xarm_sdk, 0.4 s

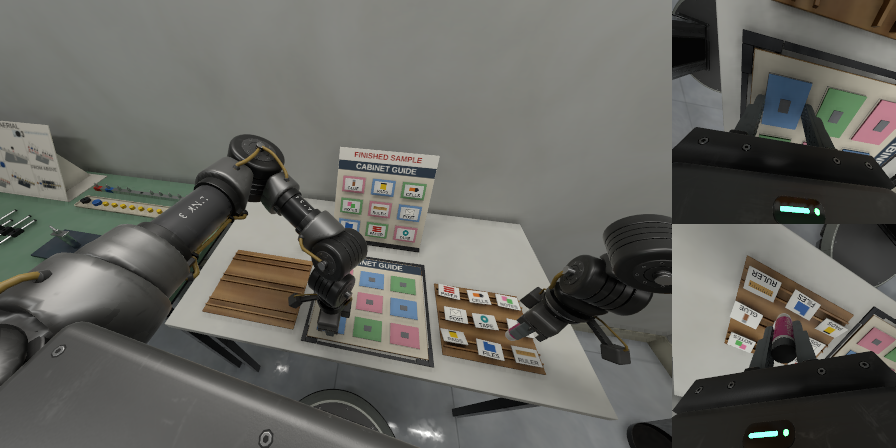R 409 -330 105, 0 0 -100, -71 71 0, 25. L 341 94 14, 0 1 -100, 99 10 0, 51. Base. Head 16 47. Camera 127 22 637, 66 19 -73, 28 -96 0
right.set_servo_cartesian([409.4, -330.1, 104.8, 180.0, -0.1, -134.9])
right.set_gripper_position(192)
left.set_servo_cartesian([341.2, 94.1, 14.2, -179.8, -0.3, 95.9])
left.set_gripper_position(397)
base.move(0.0, 0.0, 0.0)
head.move(16.1, 46.9)

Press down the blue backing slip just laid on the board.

right.set_servo_cartesian([409.5, -330.2, 104.8, 180.0, -0.1, -134.9])
right.set_gripper_position(0)
left.set_servo_cartesian([340.1, 93.5, 17.0, -179.8, -0.3, 95.6])
left.set_gripper_position(489)
